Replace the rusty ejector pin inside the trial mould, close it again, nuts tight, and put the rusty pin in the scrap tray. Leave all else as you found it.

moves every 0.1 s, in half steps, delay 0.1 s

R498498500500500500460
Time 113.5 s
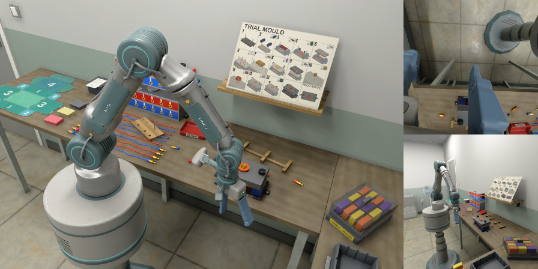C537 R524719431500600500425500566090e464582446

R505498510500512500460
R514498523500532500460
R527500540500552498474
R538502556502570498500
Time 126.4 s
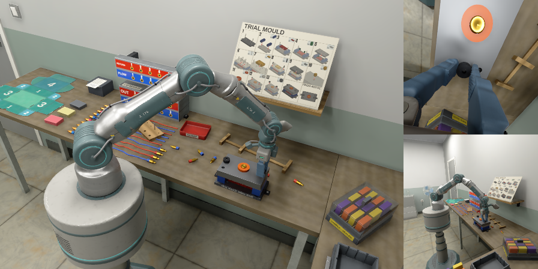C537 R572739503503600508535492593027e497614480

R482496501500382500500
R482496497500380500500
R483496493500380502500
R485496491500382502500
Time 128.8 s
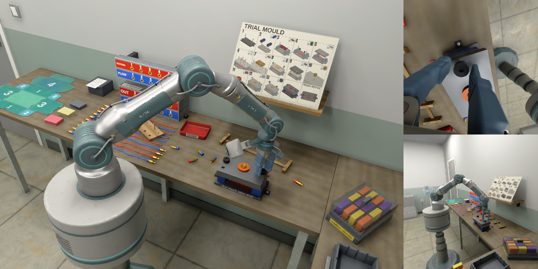C537 R566739498492600496409491460041e497616482

R495496520502618500500
R499496520502618500500
R505498518502618500500
R511498515500618500500
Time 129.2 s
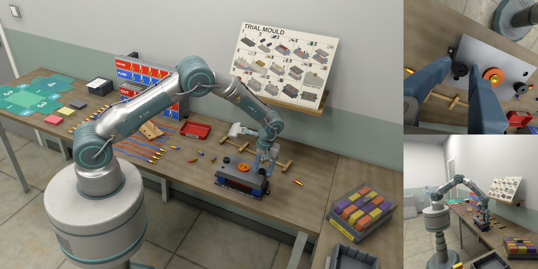C537 R566739502492600504412491546041e497616481

R513498513500618500500
R513496511502618498500
R514496505502618498500
R518496501500618498500
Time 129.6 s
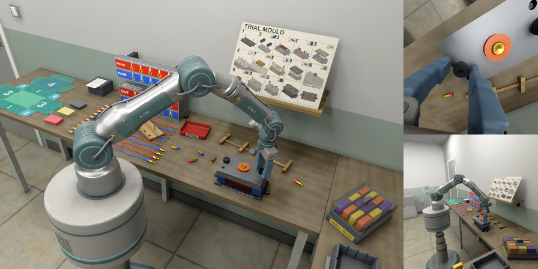C537 R569739505498600508480491598041e497616481

R518496497500618498500
R516496493500618498500
R513496489500618498500
R511496485500620498500
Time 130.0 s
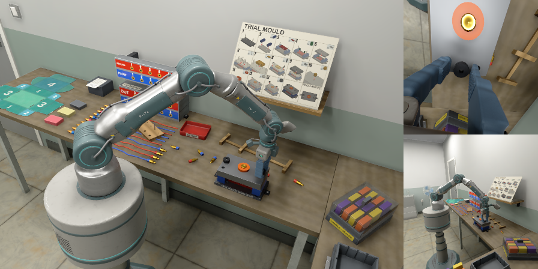C537 R573739504504600507555492583041e497615481

R509496481500620498500
R503496480500618500500
R499498480500618500500
R495498480498618500500
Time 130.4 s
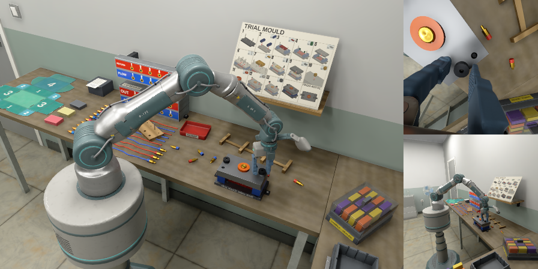C537 R575739500508600501600492499041e497615481

R489496481498614500500
R487496489498586498500
R488496495498554500477
R490496501500526500500
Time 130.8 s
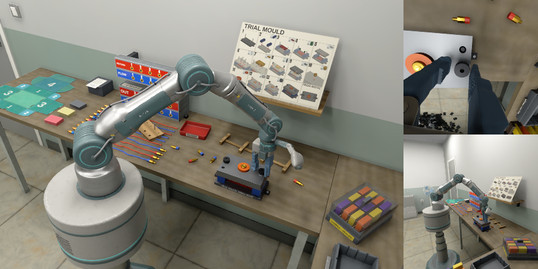C537 R574739497507600494574491433041e497615481

R492498503500508500500
hold
hold
hold
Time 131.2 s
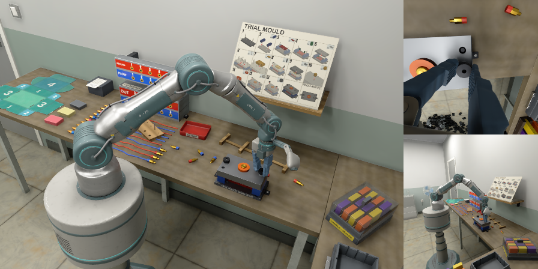C537 R573739497506600494568491428027e496614482

hold
R500496506500450500500
R503496512500402500500
R501496514500382500500
R499496516500382500500
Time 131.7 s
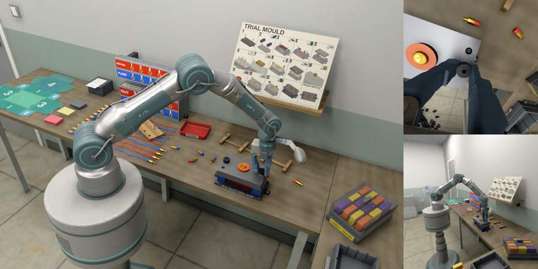C537 R574739499508600497594491466027e496614482

R495496516500382500500
R493496515500380500500
R489496515500380500500
R487496513500382500500
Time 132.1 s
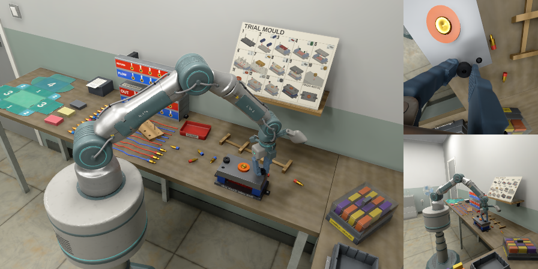C537 R574739502507600504585491552027e496614481

R485496509500382500500
R482496507500382500500
R480496503500382500500
R480496501500380502500
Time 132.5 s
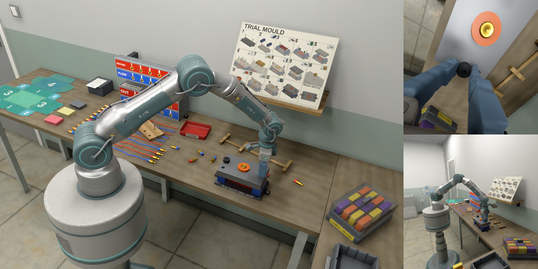C537 R571739503502600508524491597027e497614480

R482496497500380502500
R482496493500382502500
R485496491500382500500
R487496489500382500500
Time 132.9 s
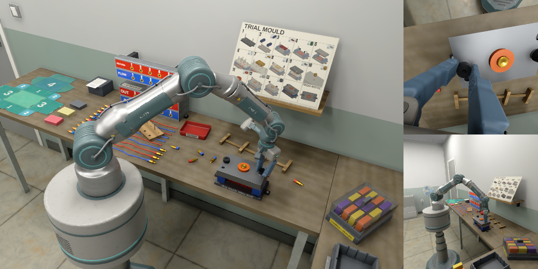C537 R568739502494600507432491572027e497616480

R489496487498382500500
R493496486498380500500
R497496486498380500500
R499496486498382500500
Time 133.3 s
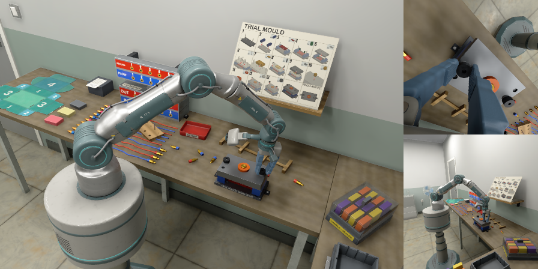C537 R567739500491600500401491492027e498616481

R503496488498382500500
R505496488498380498500
R507496491498380498500
R510496493498386498500
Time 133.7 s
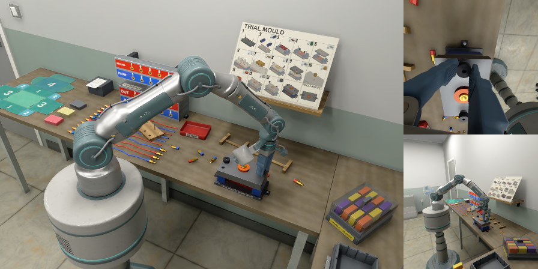C537 R568739497495600493443491418027e498616482

R506496498498414498500
R504496498498444498514
R500496496500472498500
R496496494500500498500
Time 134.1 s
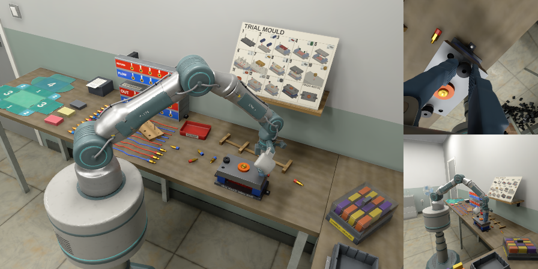C537 R570739496499600491496491400033e497615482

R490496495498550500500
R484498497498594500500
R480498503500614500500
R479498509500618500500
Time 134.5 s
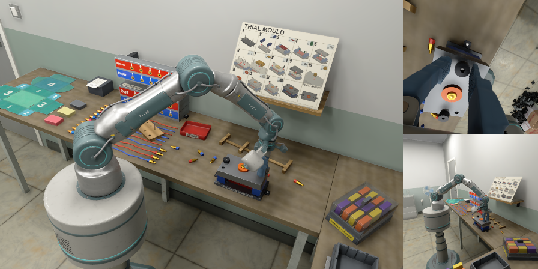C537 R568739496496600492453491412041e497615482

R483496515500620500500
R487496519502620500500
R491498519502618500500
R495498518502618500500
